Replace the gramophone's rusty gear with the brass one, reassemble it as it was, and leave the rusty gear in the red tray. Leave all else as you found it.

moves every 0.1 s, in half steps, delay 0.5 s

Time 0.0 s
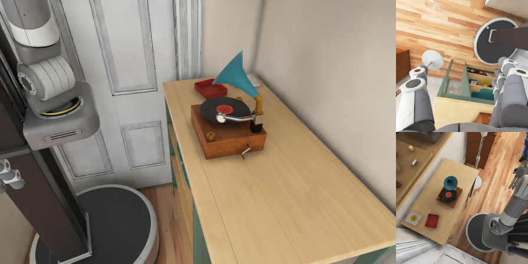C538 R417588303500600500460500592152t500408676i530590678m500590678r470590678e411485396

hold
B501500499
B502500496
R498500499500498500500 B504500493
R495500498 B506500489
R495500498500498500500 B509500486
R496500498500496500500 B510500484
R498500499500494500500 B511500482
R499500497500494500500 B513500480
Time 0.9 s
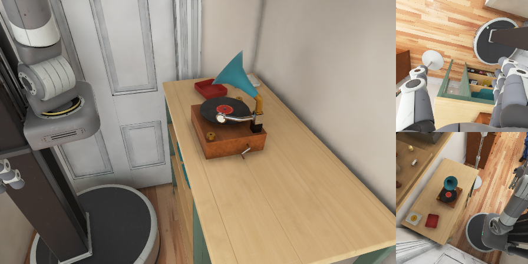C538 R416588303500600500460500592152t500408676i530590678m500590678r470590678e412486396

R501500498500494500500 B514500478
R504500502500492500500 B513500478
R504500502500492500500 B513500478
R505498502500492500500 B513500479
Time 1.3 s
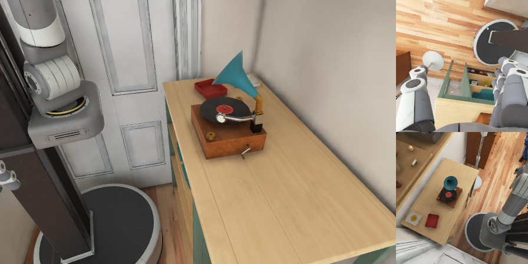C538 R414588302500600500462500593152t500408676i530590678m500590678r470590678e415486395

R512500503500492500500 B512500481
R513500501500492500500 B511500483
R511500500500494500500 B509500485
R512500503500494500500 B507500487
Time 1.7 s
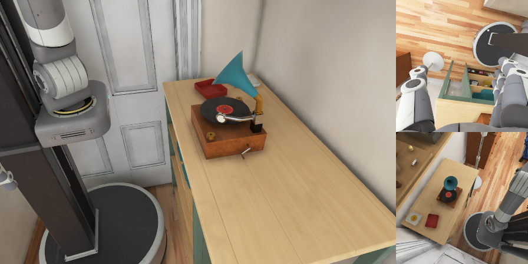C538 R413588302500600500463500593152t500408676i530590678m500590678r470590678e419486395

R512500503500494500500 B506500491
R512498503500496500500 B504500494
R514500502500496500500
R510500502
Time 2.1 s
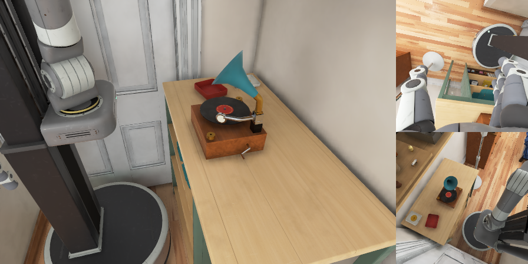C538 R414588302500600500463500593152t500408676i530590678m500590678r470590678e423486395

R507500503500498500500
R505500502
hold
R501500498
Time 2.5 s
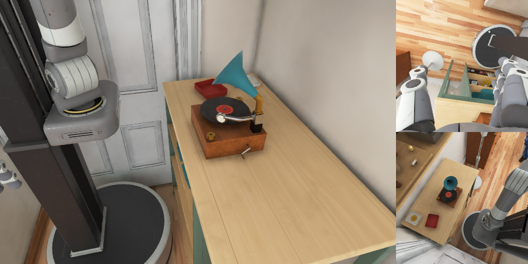C538 R416588303500600500461500592152t500408676i530590678m500590678r470590678e424485395

hold
hold
R497500501
hold
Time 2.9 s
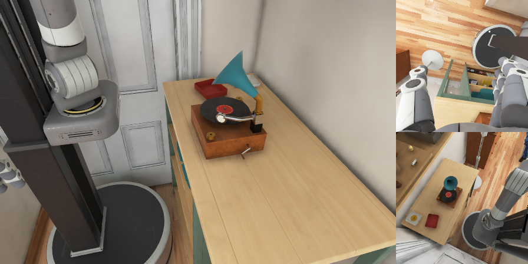C538 R417588303500600500460500592152t500408676i530590678m500590678r470590678e424485396

R505500502500496500500t500504500i500496500m500496500r500496500
R525500513500476500500t500512500i500488500m500488500r500488500
R546498525500454500500
R562498537500438500500t500510499i500490499m500490499r500490499
R571498543500428500500t500508499i500490499m500490499r500490499
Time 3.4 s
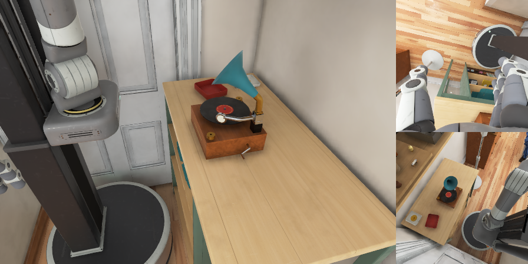C538 R417588303500600500460500592152t500408676i530590678m500590678r470590678e424485396

R575498542500424500500t500507500i500489500m500489500r500489500
R575498542500424500500t500506500i500488500m500488500r500488500
R573498543500424500500t500507500i500487500m500488500r500488500
R573498543501424498500t500507500i500488500m500488500r500488500
